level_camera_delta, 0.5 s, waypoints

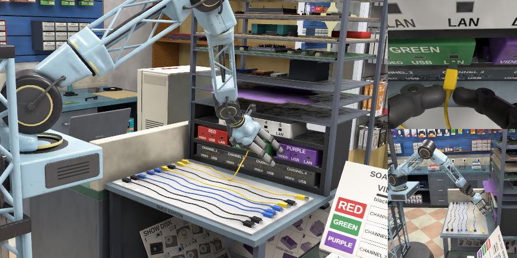R 237 452 1647, 44 70 56, 74 6 -67, 7, tips 0 -20 159, 30 93 177, 0 11 161, -30 94 177. Base. Camera 579, 1 23 97, 100 -3 0

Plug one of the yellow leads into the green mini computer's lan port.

R506499507503499503493t500509495i500500500m500487492r500500500 B500500500
